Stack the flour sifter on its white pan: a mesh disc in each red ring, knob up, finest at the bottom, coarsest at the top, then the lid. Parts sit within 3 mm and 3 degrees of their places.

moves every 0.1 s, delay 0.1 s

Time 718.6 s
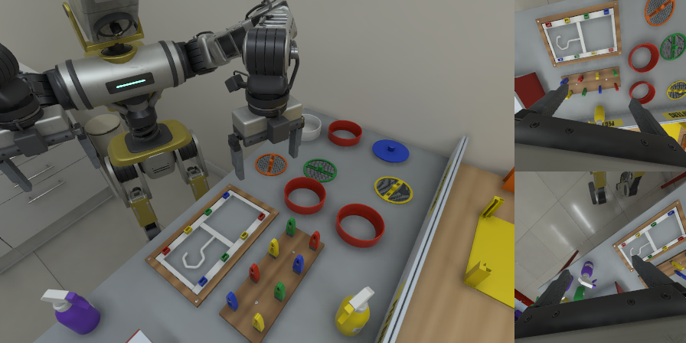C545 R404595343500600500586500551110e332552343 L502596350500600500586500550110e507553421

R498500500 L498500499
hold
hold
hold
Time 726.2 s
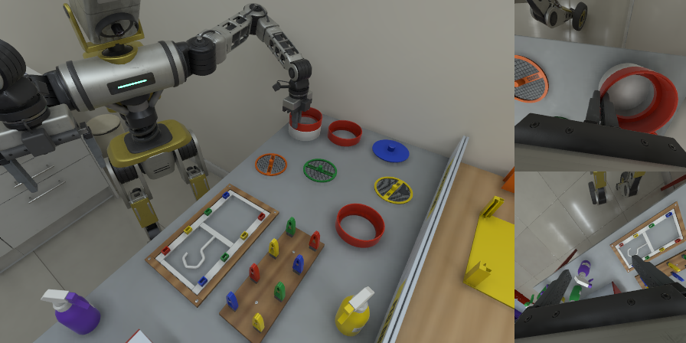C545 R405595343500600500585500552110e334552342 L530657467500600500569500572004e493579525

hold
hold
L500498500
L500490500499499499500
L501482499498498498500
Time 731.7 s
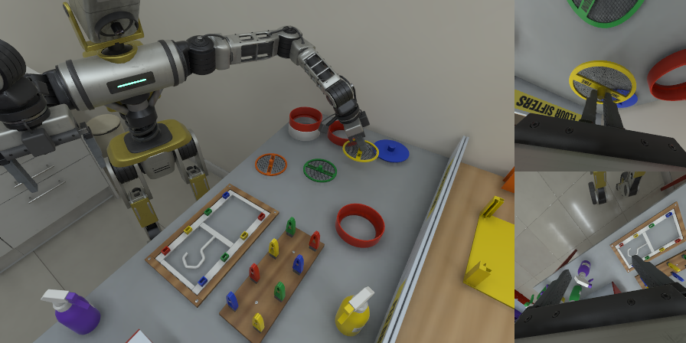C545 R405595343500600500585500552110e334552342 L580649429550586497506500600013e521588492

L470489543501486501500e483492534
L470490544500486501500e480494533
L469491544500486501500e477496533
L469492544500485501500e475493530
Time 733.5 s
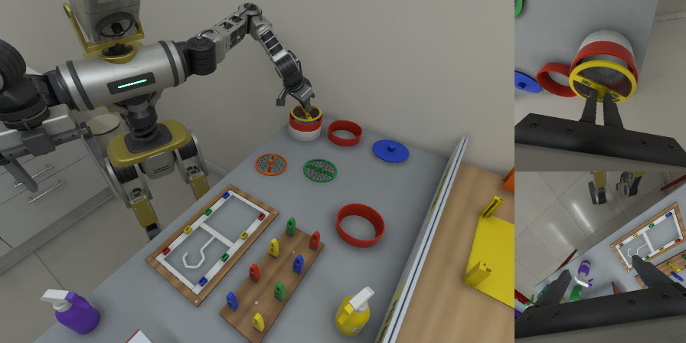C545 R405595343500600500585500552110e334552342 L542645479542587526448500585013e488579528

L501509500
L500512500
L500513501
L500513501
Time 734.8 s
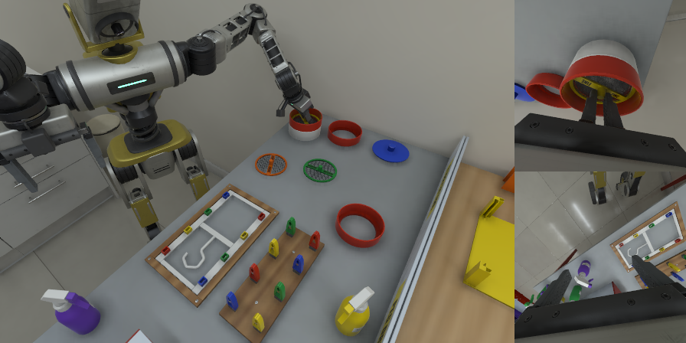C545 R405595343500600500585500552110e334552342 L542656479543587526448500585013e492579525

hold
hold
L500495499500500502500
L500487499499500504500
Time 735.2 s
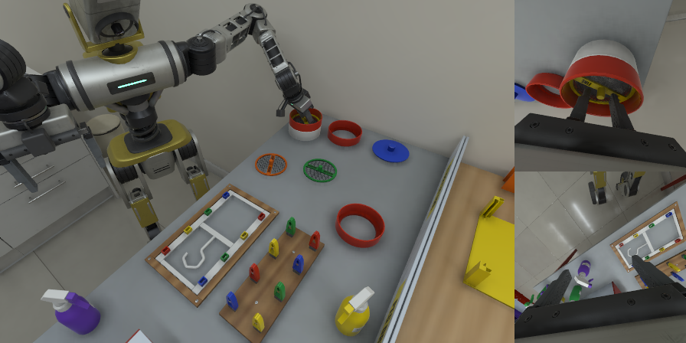C545 R405595343500600500585500552110e334552342 L542656479542587526448500585035e492579525

L505481498497500505500
L514480493495500508500e501506500
L526484484494500510500
L537490477494500510500
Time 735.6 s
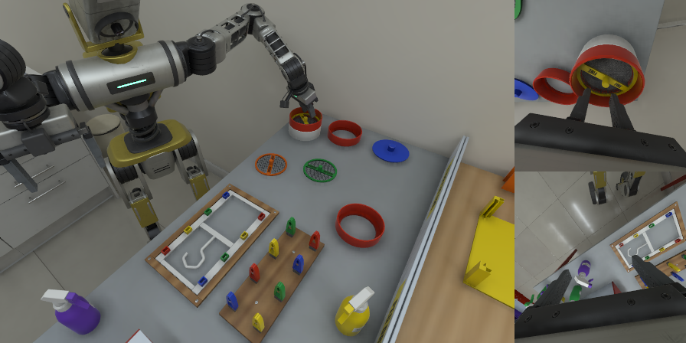C545 R405595343500600500585500552110e334552342 L545648478535591522448499585035e491580526

L543495473494500510500
L545499472494500510500
L546503472494500509500
L546508472495500509500
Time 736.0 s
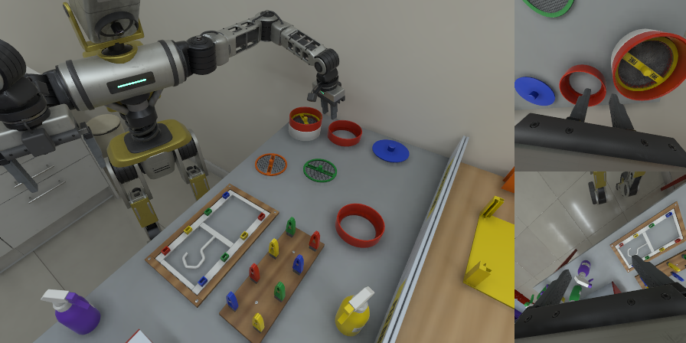C545 R405595343500600500585500552110e334552342 L563646467520597513448500585035e506583515

L542512475495500509500
L536516479494500509500
L526518486495500508500
L515518494497500505500
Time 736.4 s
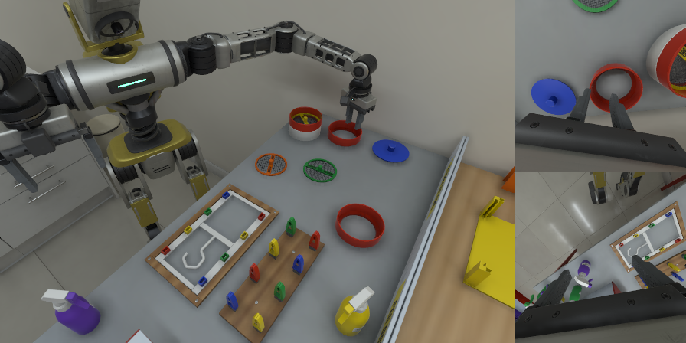C545 R405595343500600500585500552110e334552342 L582650456505600503448500585035e520587495

L506513499
L502506500500500500500
hold
L500500501
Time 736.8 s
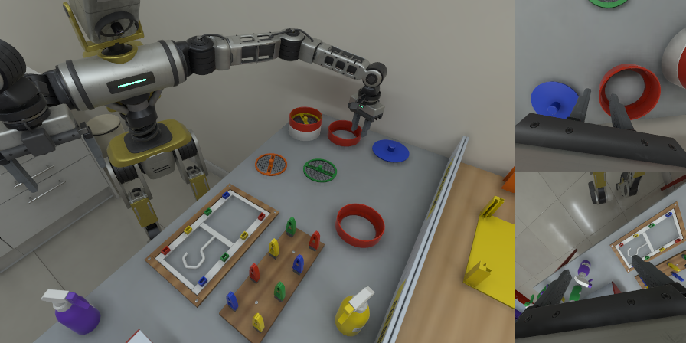C545 R405595343500600500585500552110e334552342 L586656454500600500448500585035e523589487

hold
L500504501
L500512500
L500518500
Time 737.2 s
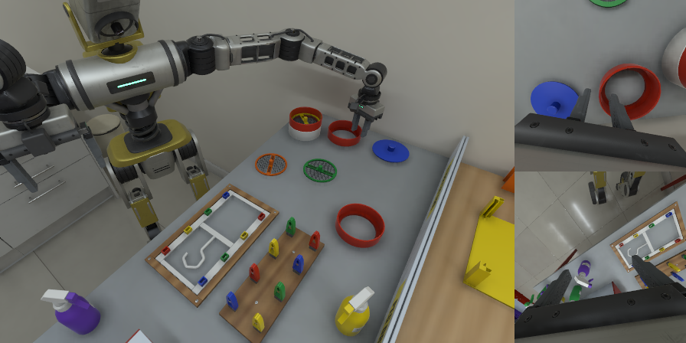C545 R405595343500600500585500552110e334552342 L586656454500600500448500585035e523589488

L500519500
L500516500
L500511500
L500506501
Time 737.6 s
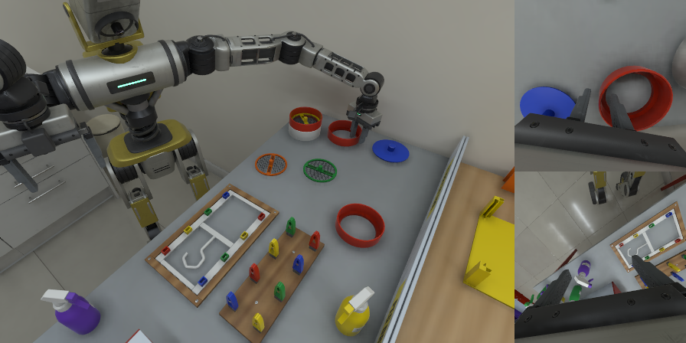C545 R405595343500600500585500552110e334552342 L586664454500600500448500585035e524591486

L500502500
hold
L500500499500500500465
hold
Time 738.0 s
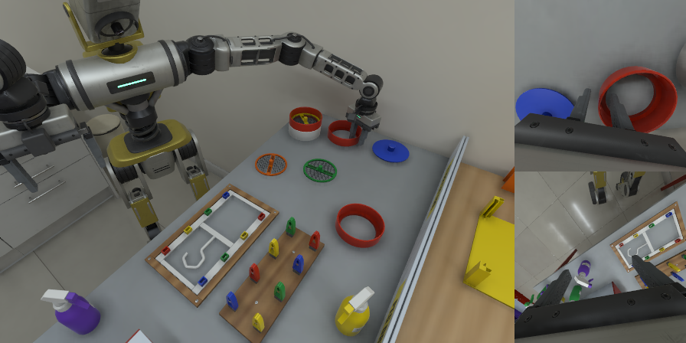C545 R405595343500600500585500552110e334552342 L586666455500600500448500585035e524591485

L500500500
hold
hold
hold
L500491500
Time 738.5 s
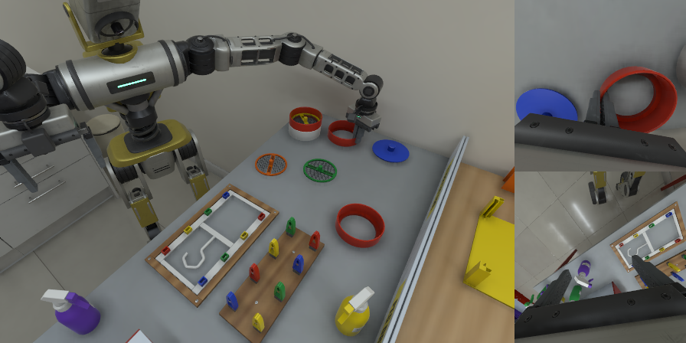C545 R405595343500600500585500552110e334552342 L586666454500600500448500585004e524591485

L500480500
L500468500
L498459501
L488454504
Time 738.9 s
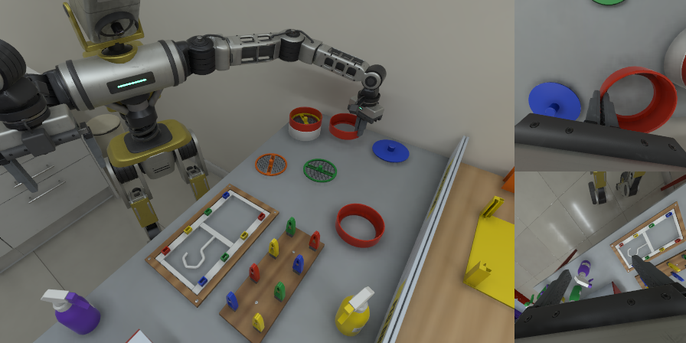C545 R405595343500600500585500552110e334552342 L586655454500600500448500585004e523589487

L477456508
L465465512
L455476515e478497541
Re500502500 L450488516e474501541
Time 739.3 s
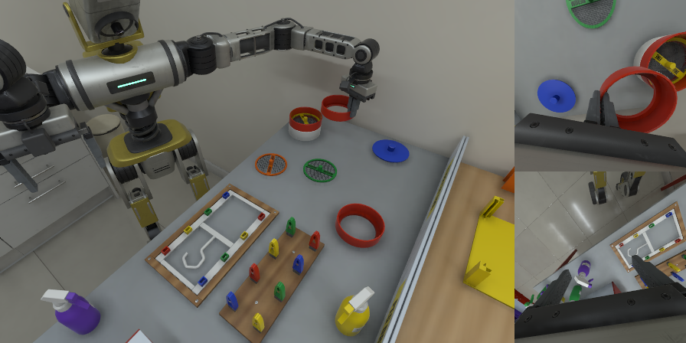C545 R405595343500600500585500552110e334552342 L574638458501600500448500585004e517585500

L449498516e473501537
L455508514e474500531
L463516512e478500524
L477518507
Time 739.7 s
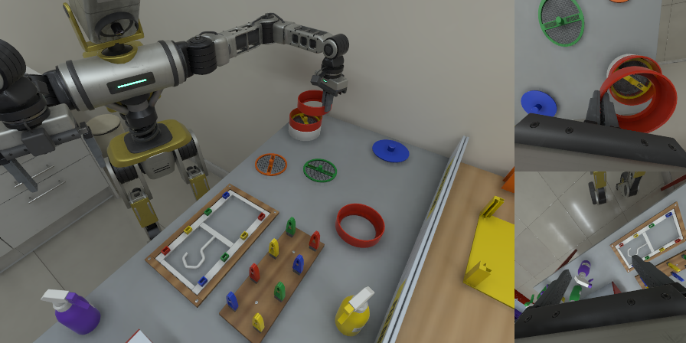C545 R405595344500600500585500552110e334552342 L553638464501600500448500585004e505585516

L490516503
L497510501
hold
hold
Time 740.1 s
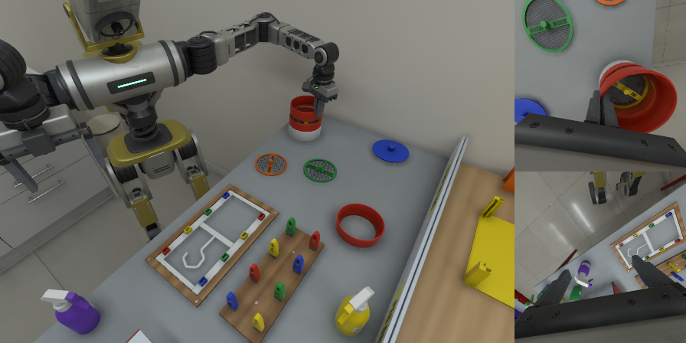C545 R405595343500600500585500552110e334552342 L549644465500600500448500585004e501585519

hold
L500503500
L499506500
L500508500
L500508500
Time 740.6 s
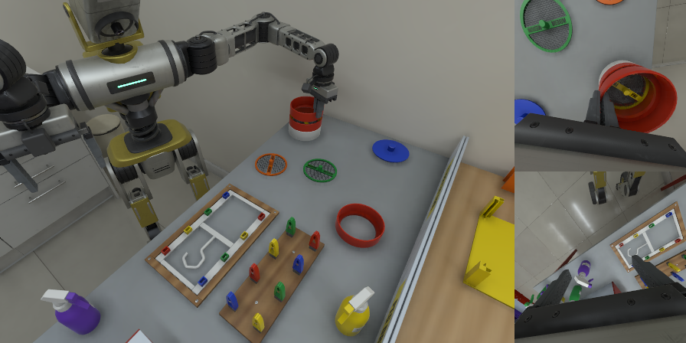C545 R405595343500600500585500552110e334552342 L549645466500600500448500585004e501585519

L500507500
L500505500
hold
L500501500
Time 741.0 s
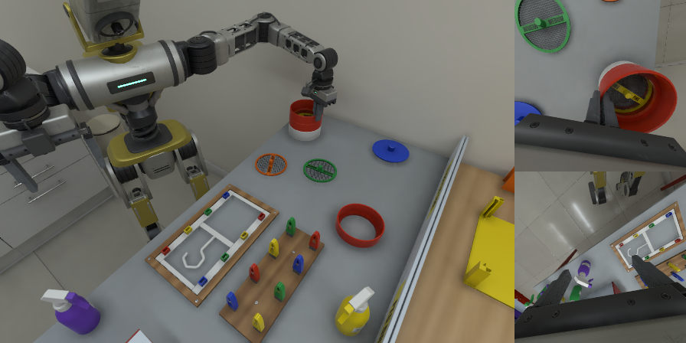C545 R405595343500600500585500552110e334552342 L549648466500600500448500585004e501585519

hold
hold
L500501500500500500531
hold
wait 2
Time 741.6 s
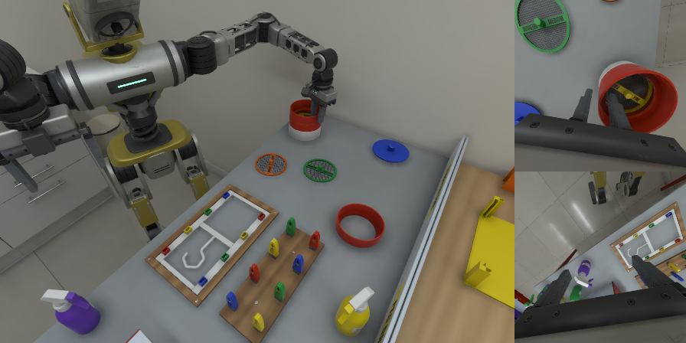C545 R405595343500600500585500552110e334552342 L549648466500600500448500585035e501585519

L500495500
L500487500
L500482496
L499481487
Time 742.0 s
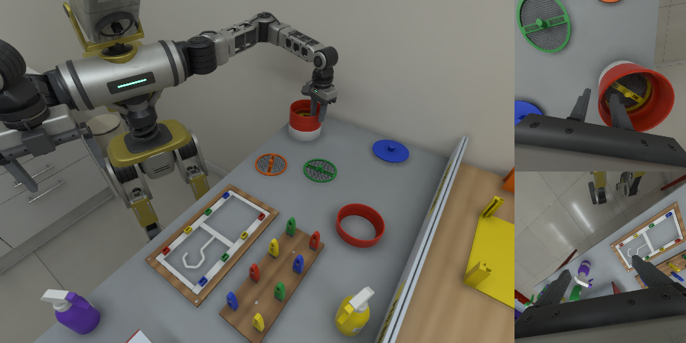C545 R405595343500600500585500552110e334552342 L549646466500600500448500585035e501585519

L499486475
L498496462
L497505454
L497510450
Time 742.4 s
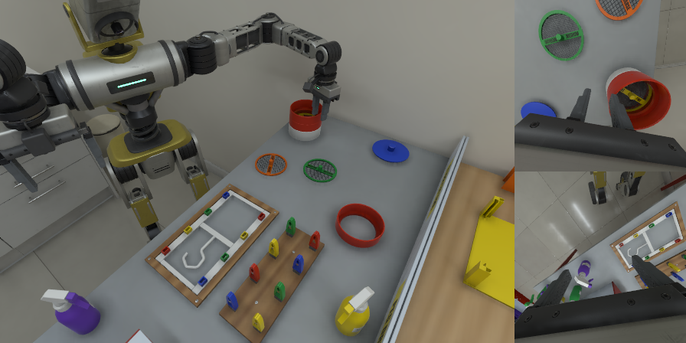C545 R405595343500600500585500552110e334552342 L548640455500600500448500585035e507585514

L497515450
L498519451
L498522457
L498524465
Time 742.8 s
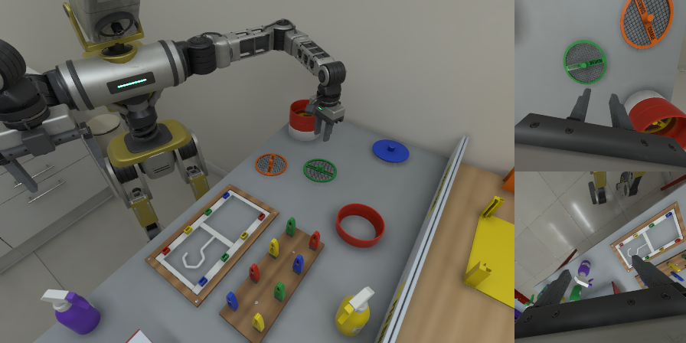C545 R405595343500600500585500552110e334552342 L548646433500600500448500585035e518586498

L498522476
L499518488
L500512496
hold
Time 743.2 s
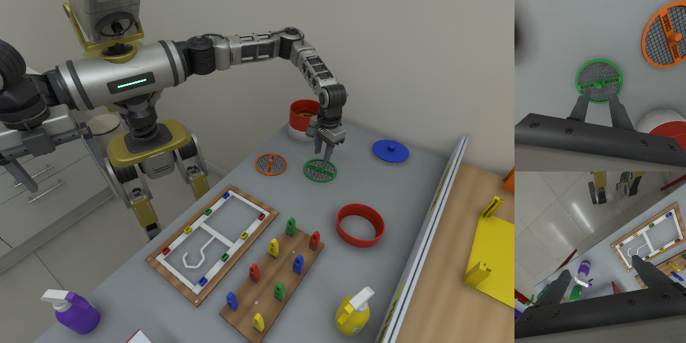C545 R405595343500600500585500552110e334552342 L547656422500600500448500585035e523588488

hold
hold
L501509500
L501518500
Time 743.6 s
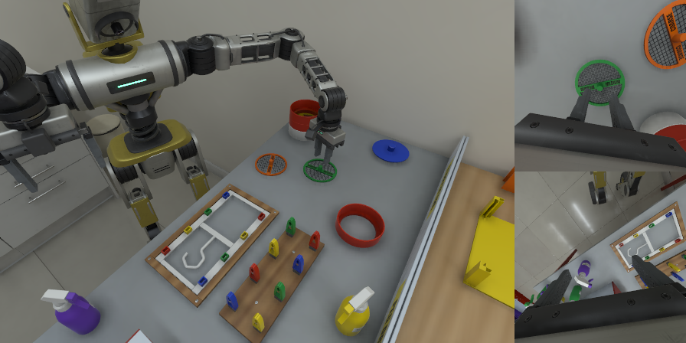C545 R405595343500600500585500552110e334552342 L548657422500600500448500585035e523588488

L500522500
L499521500
L500516500
L500510500
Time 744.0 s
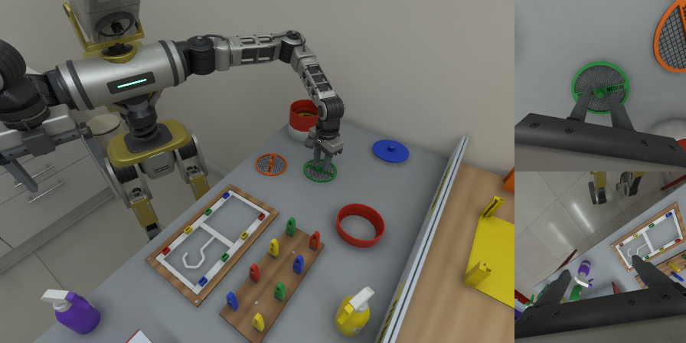C545 R405595343500600500585500552110e334552342 L548666421500600500448500585035e523590486

L500504500
hold
hold
L500500500500500500465
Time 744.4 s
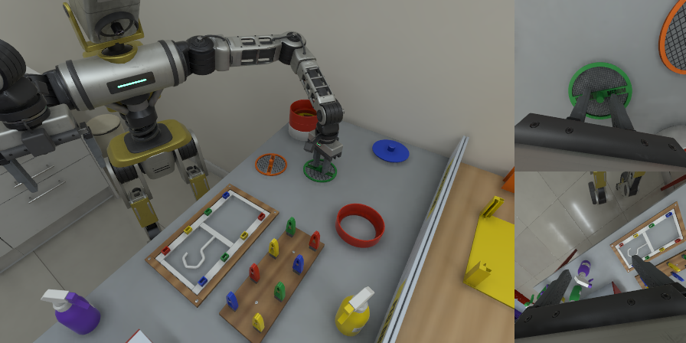C545 R405595343500600500585500552110e334552342 L548669421500600500448500585035e524591486

hold
hold
hold
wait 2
L500492501
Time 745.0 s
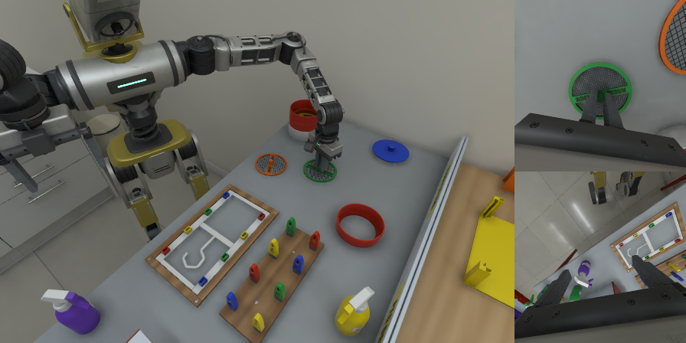C545 R405595343500600500585500552110e334552342 L548669421500600500448500585013e524591486

L500482502
L500472506
L499465511
L498461520
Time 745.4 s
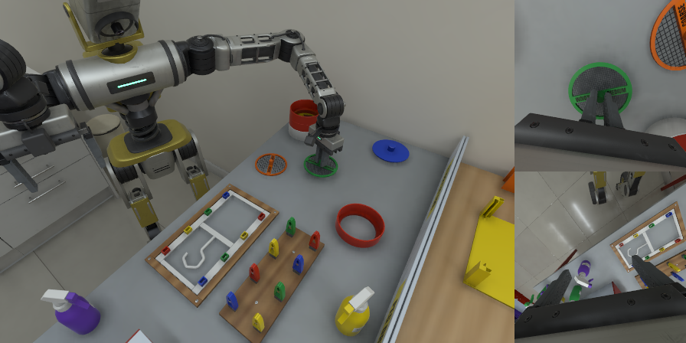C545 R405595343500600500585500552110e334552342 L548661423500600500448500585013e523589488

L497461528
L497464534
Re501500500 L496467538e482498532
L496471541
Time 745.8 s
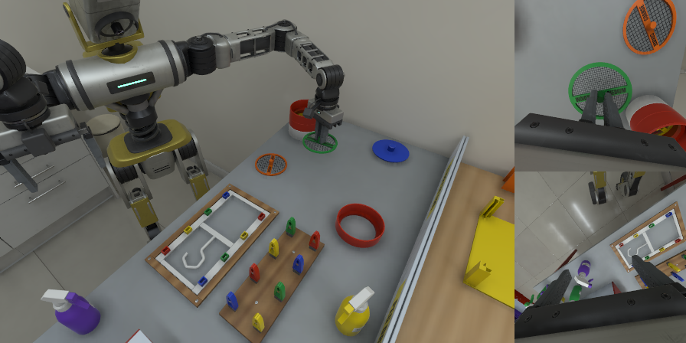C545 R405595343500600500585500552110e334552342 L546644434500600500448500585013e517585501

L496476543
L496480546
L496484548
L496490549e468504529
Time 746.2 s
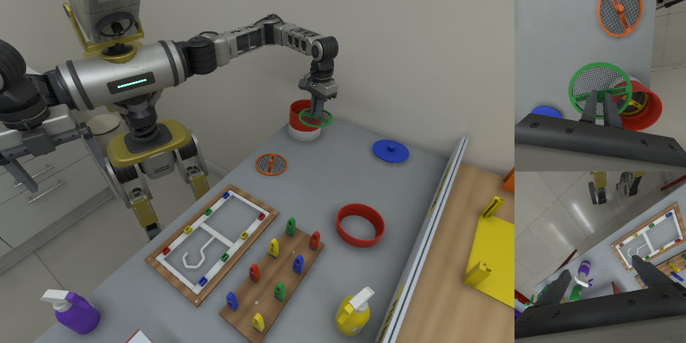C545 R405595343500600500585500552110e334552342 L544633454500600500448500585013e506586515

L496497548e469506525
L496508540
L497516530
L499518517
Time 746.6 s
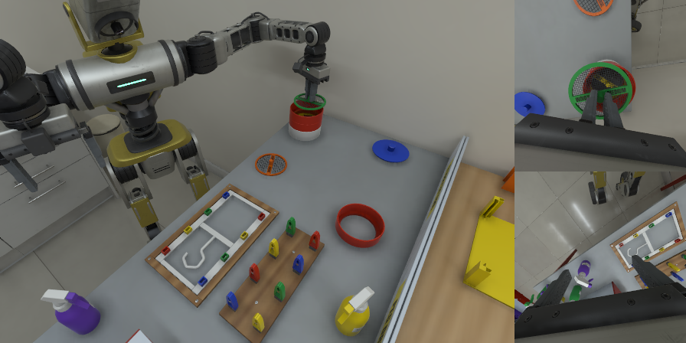C545 R405595344500600500585500552110e334552342 L541632474500600500448501585013e492587526

L500515507
L500508502
hold
hold
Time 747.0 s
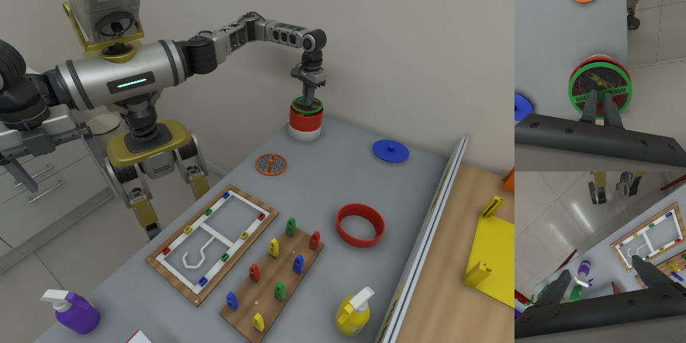C545 R405595343500600500585500552110e334552342 L541638479500600500448500585013e488587528

L500503499
L500507499
L500510500
L500511500
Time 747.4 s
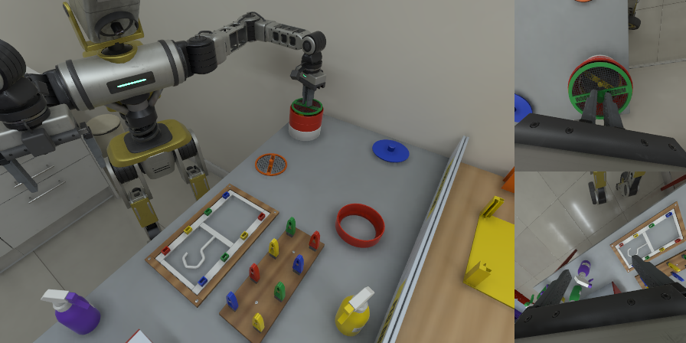C545 R405595343500600500585500552110e334552342 L541640478500600500448500585013e488587528

L500513500
L500514500
L500512500
L500510500
